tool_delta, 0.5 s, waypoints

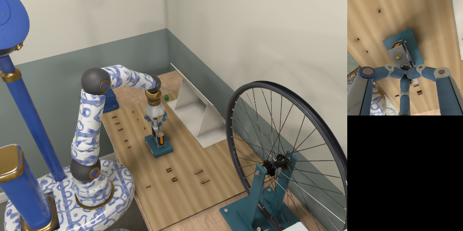R -123 992 1051, 0 100 -1, 88 0 -48, 8, tips 0 -12 132, 10 6 132, -11 6 132. Base. Camera 1140, -3 66 75, 100 4 0

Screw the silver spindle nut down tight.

R499500498500500561492t500514489i484488484m518490483 B500500500
